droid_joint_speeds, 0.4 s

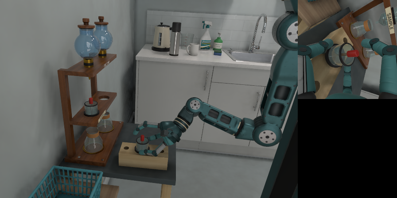R joints 18 -7 113 43 -79 29, 516 -35 98, 88 -7 -46, 16 -88 44, 70, tips 0 -44 153, 37 22 152, -37 22 153. Torso joints 607. Camera 493 678 588, 0 -92 -40, -100 -3 5

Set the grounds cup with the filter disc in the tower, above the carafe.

[0.00, 0.00, 0.00, 0.00, 0.00, 0.00, 0.66, 0.000, 0.015, 0.000, -0.018, -0.011, 0.002, 0.018, -0.012, 0.002, 0.000]
